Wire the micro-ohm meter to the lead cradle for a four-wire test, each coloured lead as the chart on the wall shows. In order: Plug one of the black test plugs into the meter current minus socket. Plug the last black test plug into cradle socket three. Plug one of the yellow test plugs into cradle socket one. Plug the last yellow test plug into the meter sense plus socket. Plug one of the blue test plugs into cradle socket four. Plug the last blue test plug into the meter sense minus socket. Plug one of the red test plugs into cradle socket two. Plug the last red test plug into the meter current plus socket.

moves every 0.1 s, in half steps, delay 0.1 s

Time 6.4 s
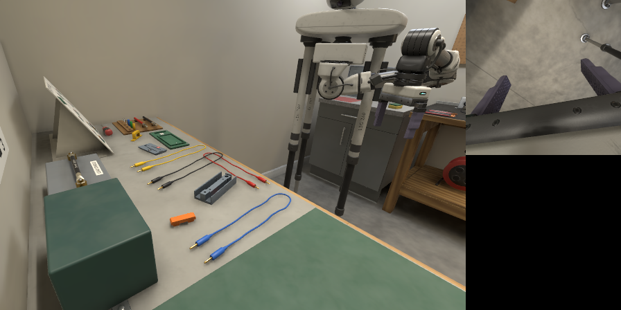C523 R616542410500600500486500599110e683502468

hold
R500494500
R500480500e500482500
R500462500e500464500
R500450500e500450500
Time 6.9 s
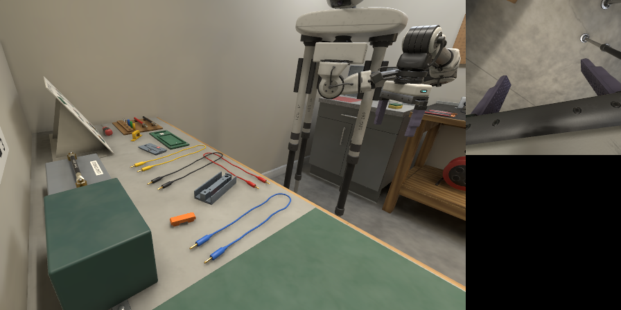C523 R616540410500600500486500599110e683501468

R500450500e500450500
R500454500e500452500
R500466500e502462501
hold
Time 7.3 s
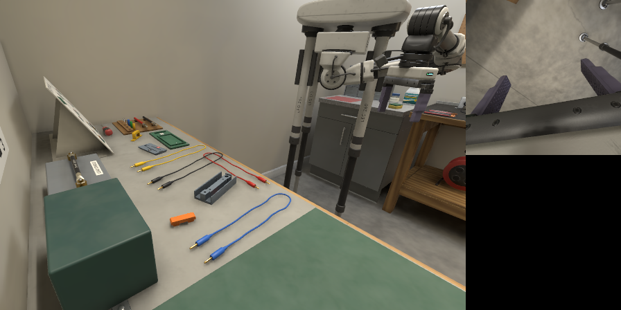C523 R616530410500600500486500599110e683491468

hold
hold
hold
hold
hold
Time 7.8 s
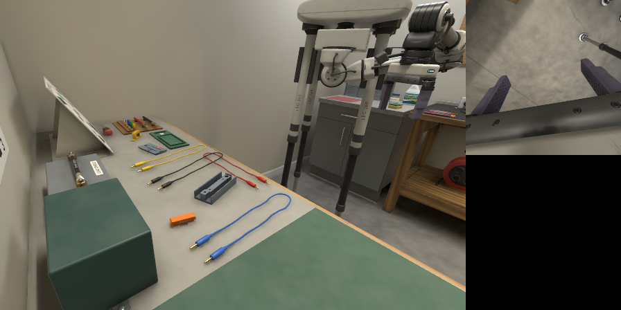C523 R616529410500600500486500599110e683489468

B502498500
B506493500
B512485500
B518477499
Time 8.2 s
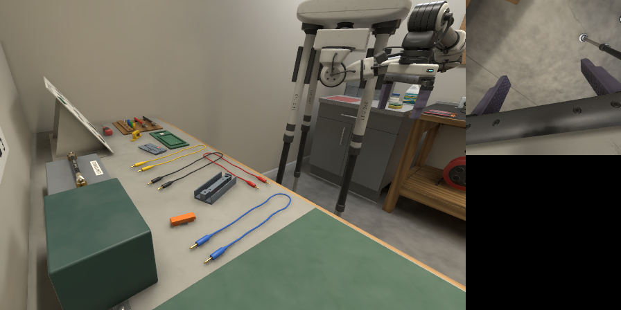C523 R614529410500600500486500599110e682489467

B524470499
B528465499
B531461499
B533458499
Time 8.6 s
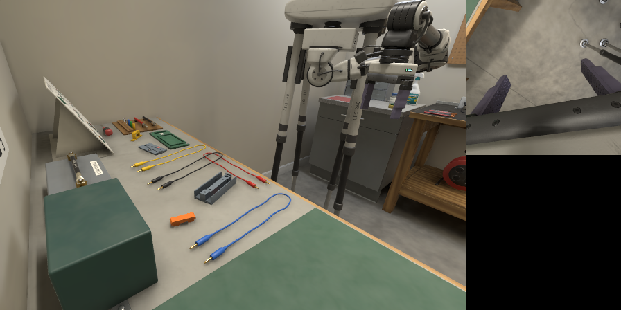C523 R598529407500600500486500599110e668489465

B535457499
B535457499
B533459499
B530463499
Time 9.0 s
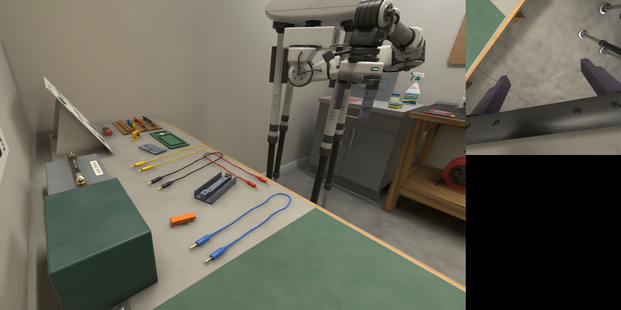C523 R576529404500600500487500599110e646489462

B526468499
B521474499
B515480500
B509488500
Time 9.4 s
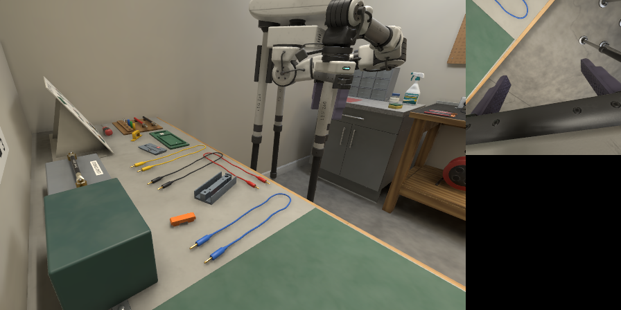C523 R559529401500600500487500599110e628489459

hold
hold
hold
hold
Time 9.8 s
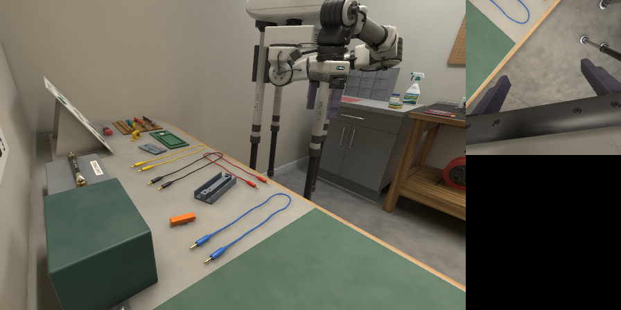C523 R558529401500600500487500599110e624489458

hold
hold
hold
R459514501499494507500
R416528503497486513460
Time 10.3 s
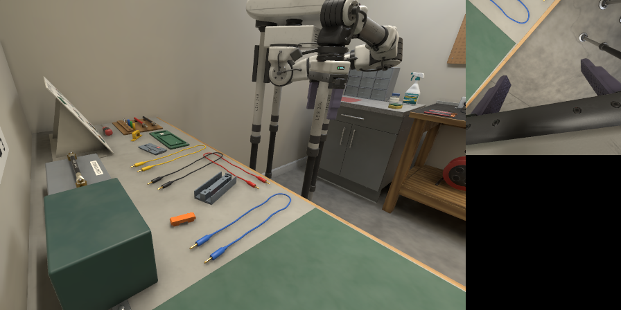C523 R557529401500600500487500599110e625489458

R385540504495480519460
R381540503495476522460
R378542506495472526500
R378540506492470527460
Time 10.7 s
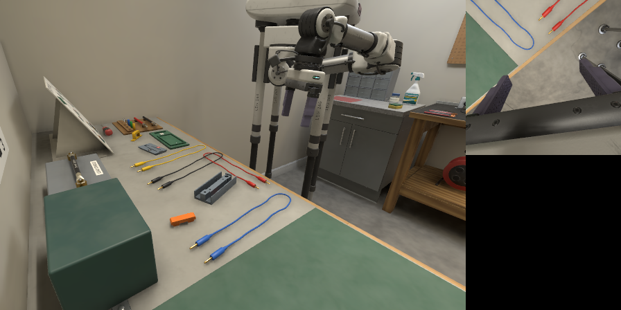C523 R538536402489599497475500597099e620493450

R377542505488470529462
R378540503488470529500
R379540504487468530500
R379540504485468529500
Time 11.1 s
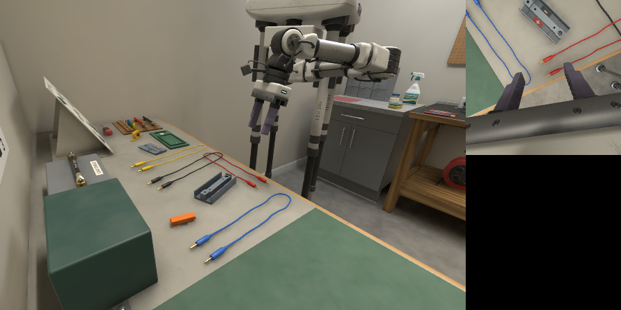C523 R514544402473595486455500589054e614498442

R378540506482468526500e441530446
R378542506481470524500
R377542505481470524500
R379542504480470522500
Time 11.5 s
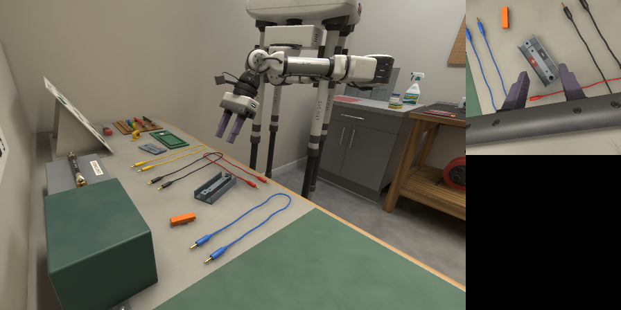C523 R490552403462587469437500577046e602503431

R379540504480472520500
R384540505482476516500
R397534505484480513500
R421528504488486509500
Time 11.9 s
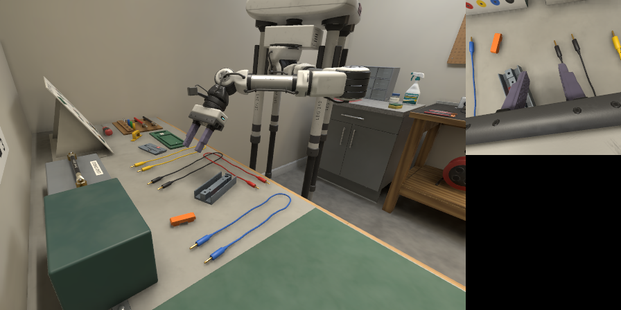C523 R466561404459577451423500564046e579512420

R456516501493492505500
R483506499
hold
hold
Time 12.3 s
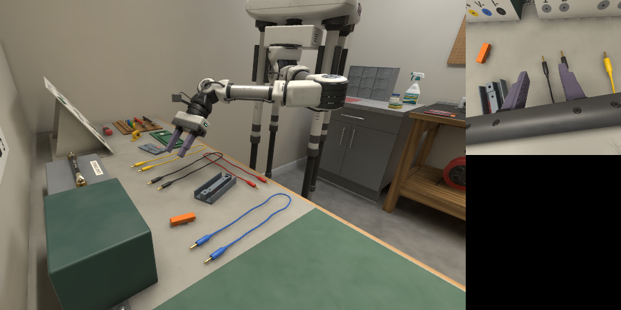C523 R455564405459572444419500559046e567517417

hold
R496536489500498500481
R490574477500494500500
R482598468500494500500e475550503
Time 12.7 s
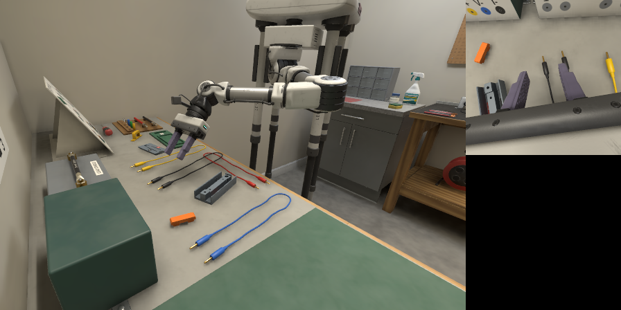C523 R454569403459572444419500558046e566518417

R478592467498494499500e470544502
R483572474e478536503
R488552483e488526503
R495526491
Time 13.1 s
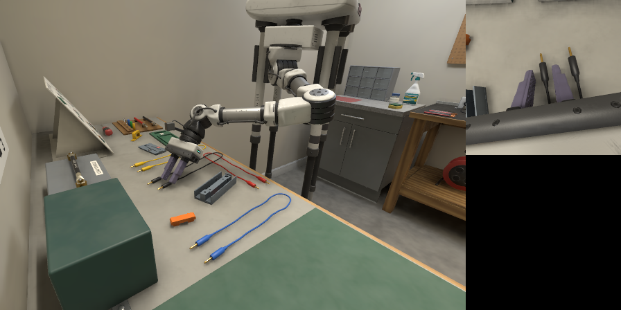C523 R451585397462572442417500555027e561528417

R497510498
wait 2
R500504497500500500492
R500502497500500500473
hold
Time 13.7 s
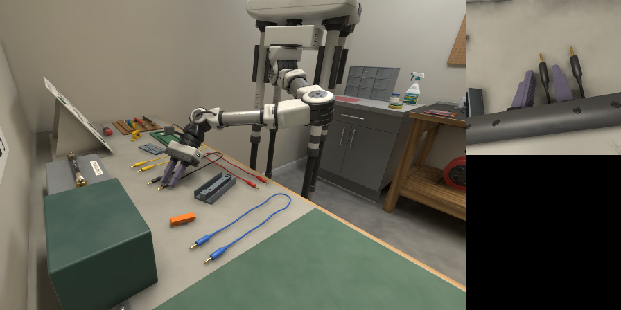C523 R450587397461572442417500555027e561529418

hold
R498502499
hold
hold
R501464496501502498500
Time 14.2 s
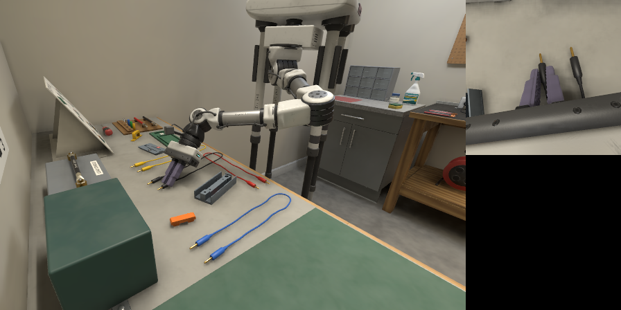C523 R450587397461572442417500555011e560529417

R503426487501506498500
R509398469500514500500
R516400454499520502500
R522410433499526502500
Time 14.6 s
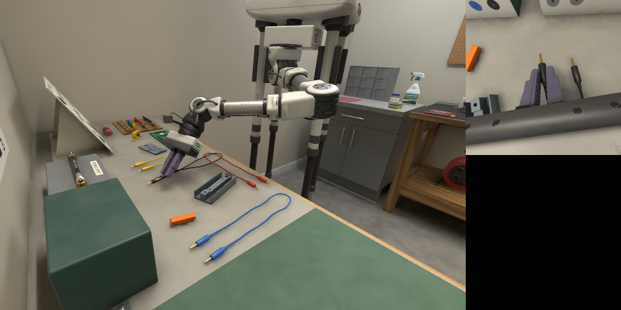C523 R451575394459572444419501559011e564522417

R527424420500528500500
R532440408502528501500
R533454406502524501500
R522484418499516502500e516480505
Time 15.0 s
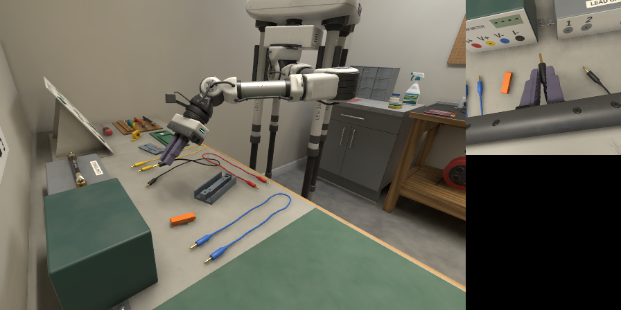C523 R456559379450572452431500573011e575511418

R508510438
R499520466
R497510485500502500500
hold
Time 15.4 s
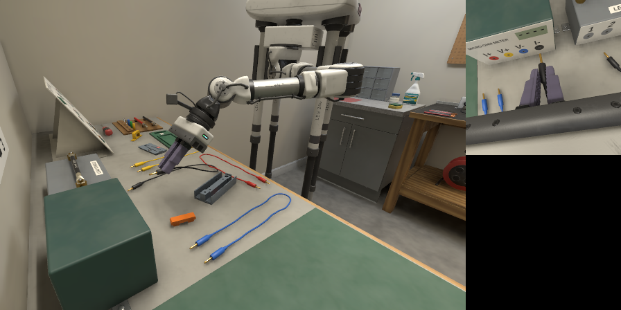C523 R459559366446572456437500577011e576509419

hold
hold
hold
R487542484
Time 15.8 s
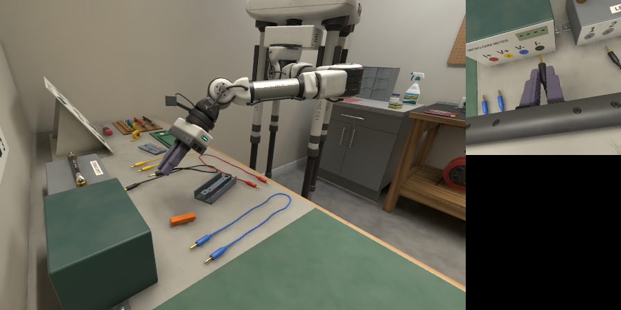C523 R459559365445572456437500578011e576509419

R475582470
R470604467
R477590471
R485554483
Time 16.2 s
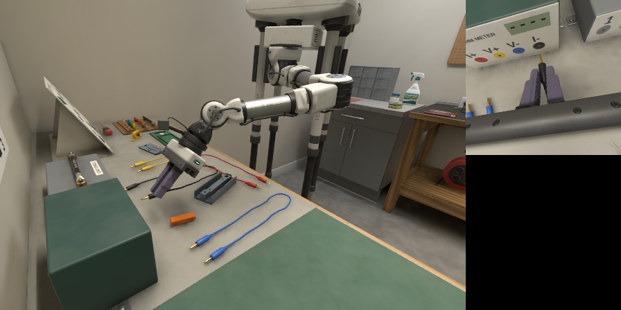C523 R454574360446572457437500578011e571517417

R492520491
hold
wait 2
R501500498
R500500497
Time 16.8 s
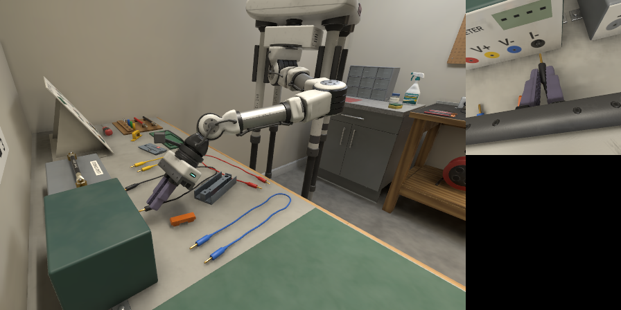C523 R453579358445572456437500578011e567521417

R491502493500498500500
R484504488
R483504486
R484502488
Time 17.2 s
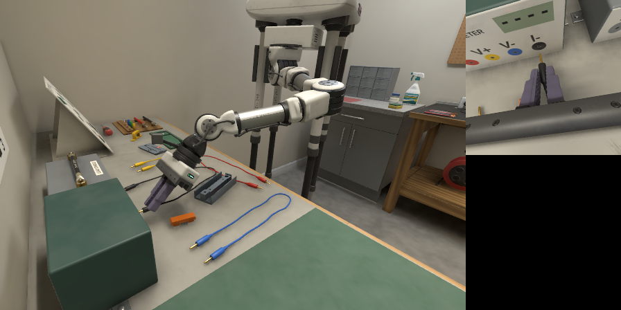C523 R451579357446572456437500577011e565521417

R486500489
R487500490
R491500495
R497500498
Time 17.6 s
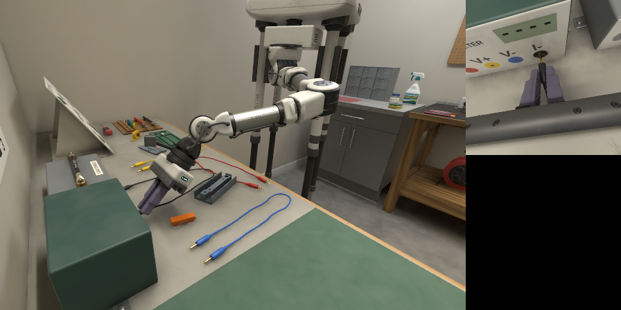C523 R448579355446572456437500577011e561522416

hold
hold
R489500491
R480500484
R475500480499498502500
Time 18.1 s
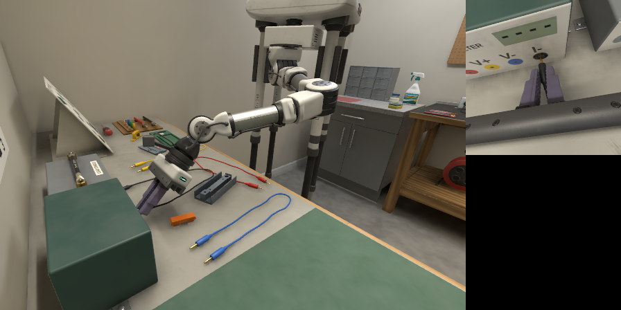C523 R448579354446572456437500577011e560522416

R478502483496498505500
R484502485
hold
hold
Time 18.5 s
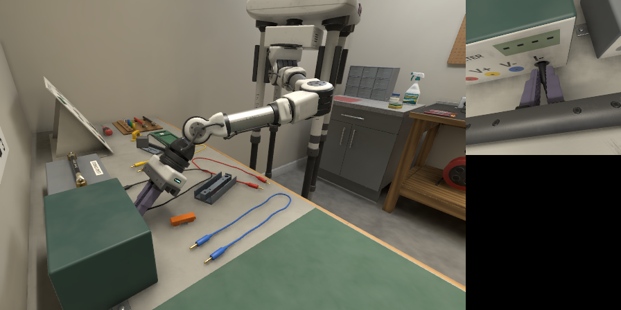C523 R445579352446572456436500577011e557522416

R497500495497500500500
R503500502498500499500
R505500504
Re501492498
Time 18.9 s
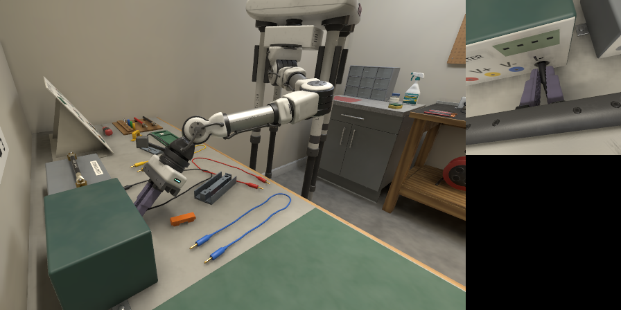C523 R445579352446572455436500577011e558522416

hold
hold
hold
R502500501501500498510
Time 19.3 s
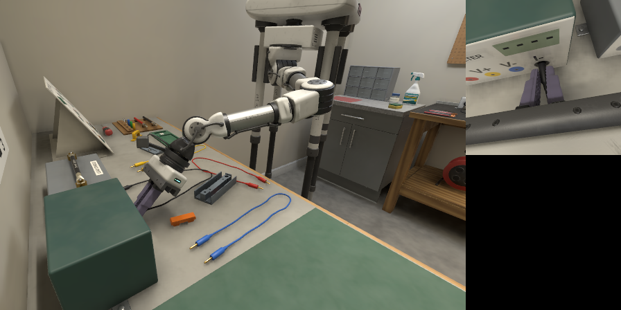C523 R445579352446571455436500577011e558521416

R500500500501500498514
hold
hold
hold
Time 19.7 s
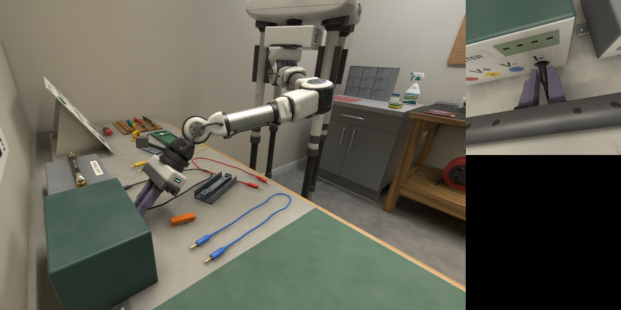C523 R445579352447572455436500577021e557521416

hold
hold
R503464515
R503432535499498502521
R486424563499494502500
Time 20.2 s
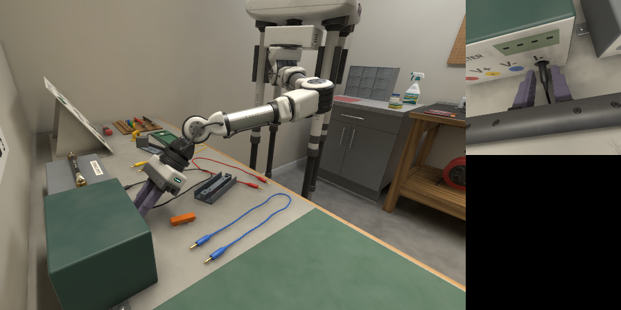C523 R446578353447572456436500577025e558520416

R464448584500490503500
R445474599500488503500
R441488604499486502500
R442496607499486502500
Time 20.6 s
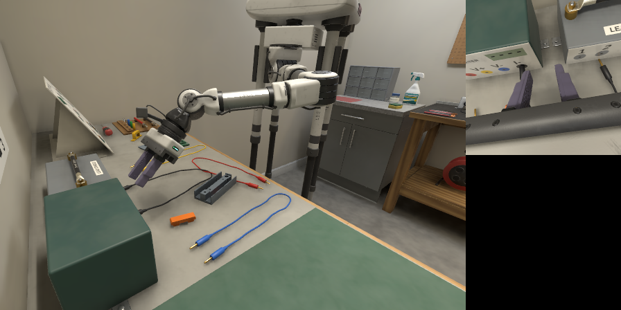C523 R440566368448571452432500573043e558515415

R444498604499488502500e437502499
R451500588499490502500
R462500572
R478502541500496500500
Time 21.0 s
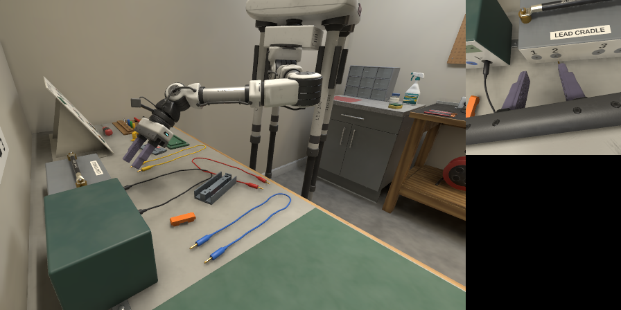C523 R429565389452570447426500567046e547516415

hold
hold
hold
R500500500
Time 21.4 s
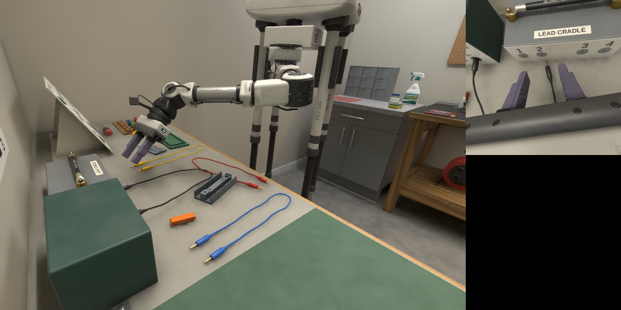C523 R426565394453569446424500566046e543516415

R500506500500500500481
R495536496500498500500
R489570491500494500500
R481588485500492500500
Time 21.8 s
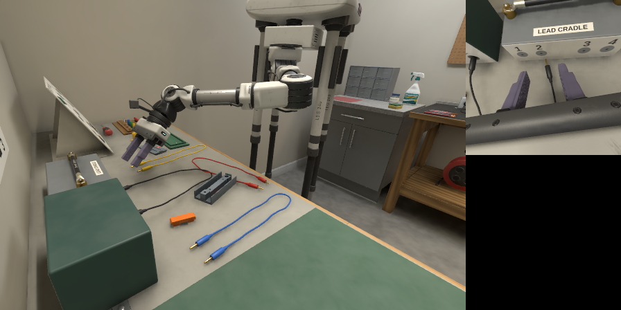C523 R426570393453570445424500565039e542518415

R479586481
R481568482500496500500e473530509
R487548487e479520507
R492522494
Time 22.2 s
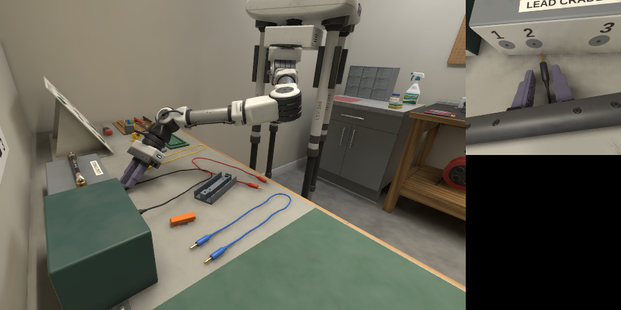C523 R422585390456570444421500562027e537527417

hold
hold
R498504499500500500492
R498502499500500500473
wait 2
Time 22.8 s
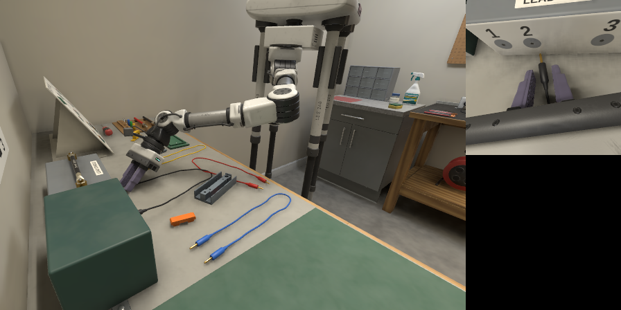C523 R421587389456569443421500562027e535528418

hold
hold
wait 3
R518468516500504500500
R530432533500508500500
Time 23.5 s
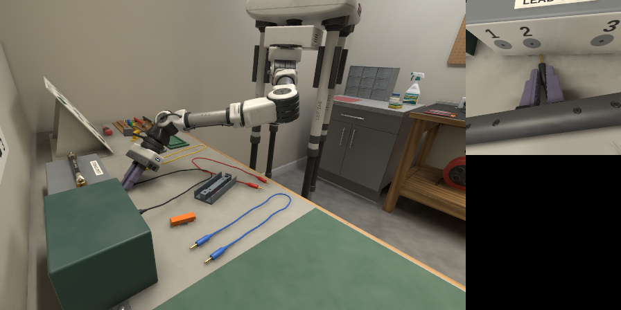C523 R421587389455569443421500562011e535528418

R515396542500514500500
R487396543500520500500e509440492
R458442556500526500500e481462498
R447504568500526500500e466498504
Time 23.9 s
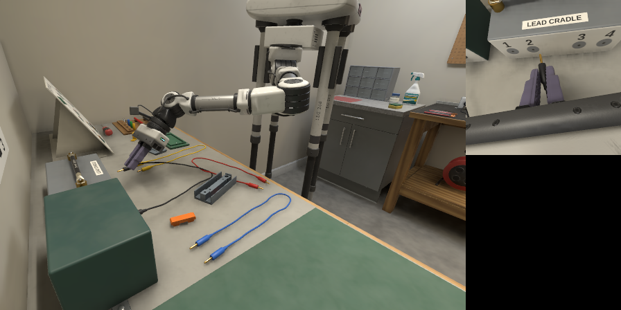C523 R423570397451569447427500568011e541519416

R454554553500518500500e464526507
R470566519500510500500e475538509
R484550500e488528506
R492520497
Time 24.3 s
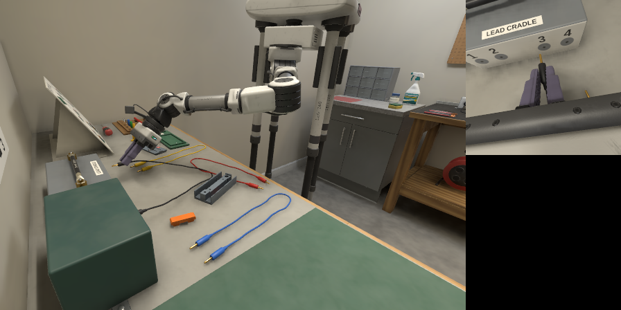C523 R414576406445569454436500577011e535522417

hold
hold
R500500500
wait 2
R492502501
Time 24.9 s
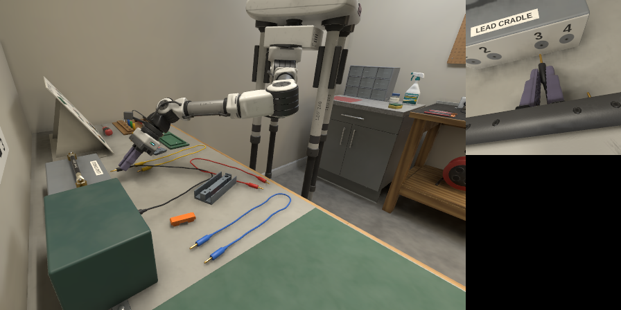C523 R413579406444569455437500578011e534523417

R486504502500498500500
R484502498
R488500493
R491500493
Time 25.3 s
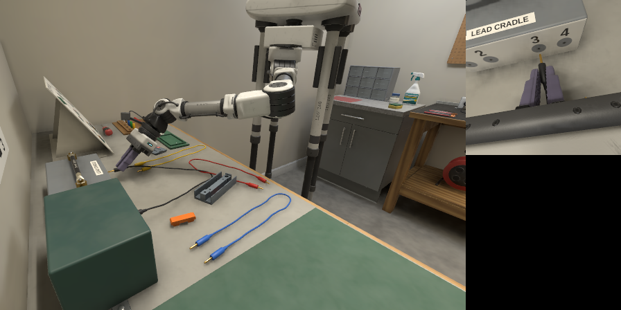C523 R411579405445569454436500577011e532524418

R491500493
R489500491
R489500489
R492500494
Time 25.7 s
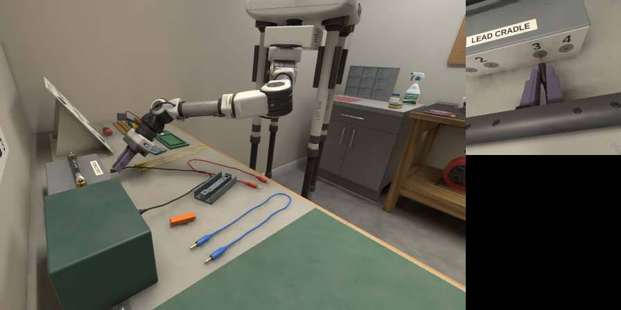C523 R409579404444569454436500577011e530524418

hold
hold
R491500493
R481500485
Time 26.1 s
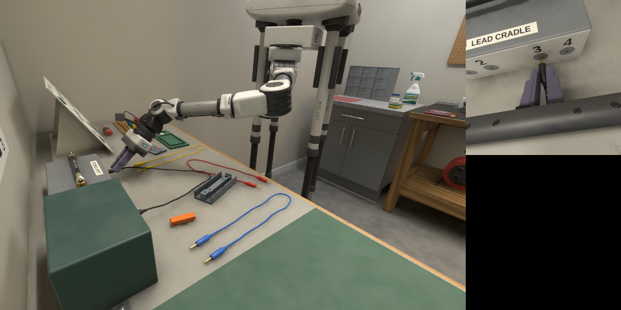C523 R408579403445569454436500577011e529524418

R476500481499500502500
R478500483496500505500
R483502486
hold
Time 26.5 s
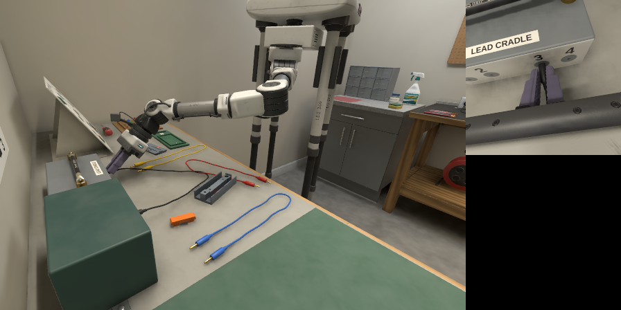C523 R406579401445569454436500577011e527524419

hold
R495500496499502502500
R503500502500502500500
R505500504
hold
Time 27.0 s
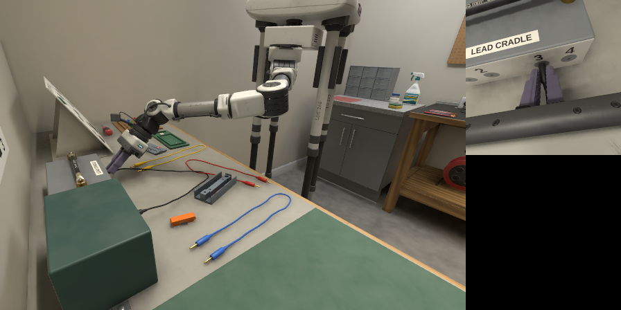C523 R406579401444569454437500577011e527524419

hold
R500498503501500498510
R499498502501500498514
hold
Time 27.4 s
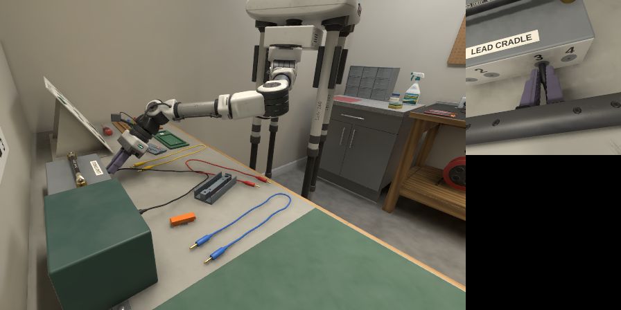C523 R406579401444569454437500577011e527524419

hold
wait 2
R498500499
hold
hold
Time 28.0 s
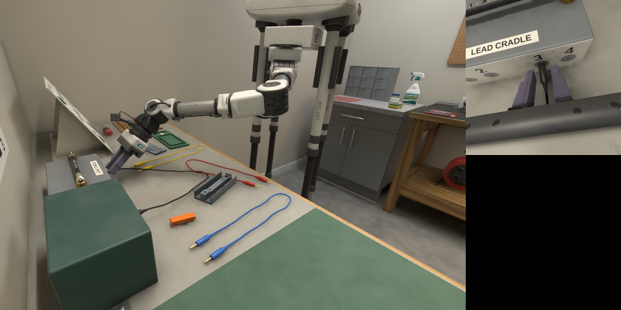C523 R406579401445570454437500577025e527524419

hold
R514466511500498500521
R530434526500496500500e524460489
R551424548500492500500e536458487
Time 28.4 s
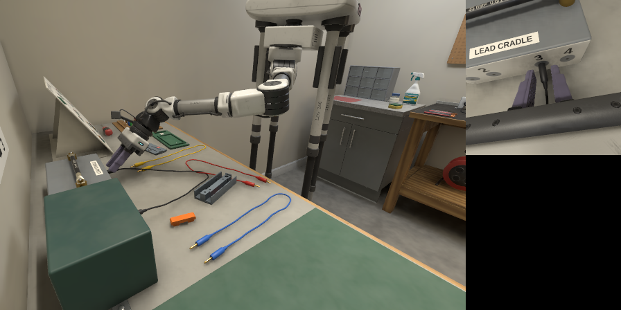C523 R407575402445569454436500577025e527523419

R566446568501490498500e536470490
R577472581501486498500e537486491
R580490583501486498500e531492494
R573500575501488498500
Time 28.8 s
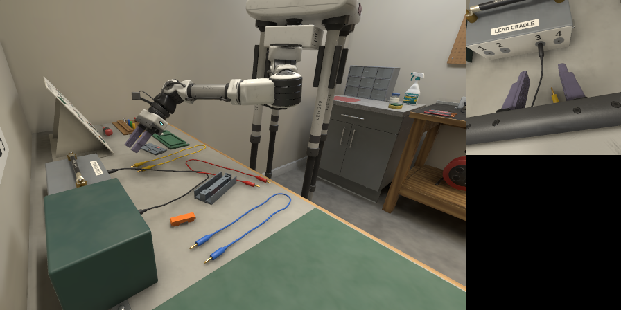C523 R421565416448570450431500572046e535517416

R560500560501492498500
R534502537501494498500
hold
hold
